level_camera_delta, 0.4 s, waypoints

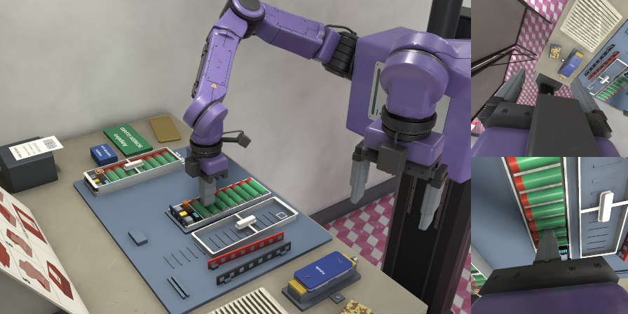R -60 665 943, 0 100 0, 57 0 -82, 0. L 229 437 606, 0 100 0, -80 0 60, 94. Base. Camera 1505, 0 51 86, 100 0 0

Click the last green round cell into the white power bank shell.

R500521500500500500500 L500501499499501500500 B500500500
